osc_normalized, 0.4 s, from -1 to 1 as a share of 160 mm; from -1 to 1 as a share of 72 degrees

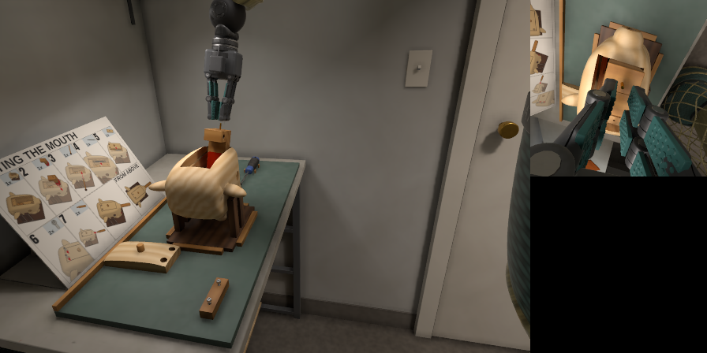R 738 -384 1120, 5 27 -96, -99 -14 -9, 16. Base. Camera 293 341 1329, 37 -83 -42, -92 -39 -4

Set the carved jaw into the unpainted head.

[0.004, 0.025, -0.112, 0.000, 0.000, 0.000, 0.73, 0.000, 0.000, 0.000]
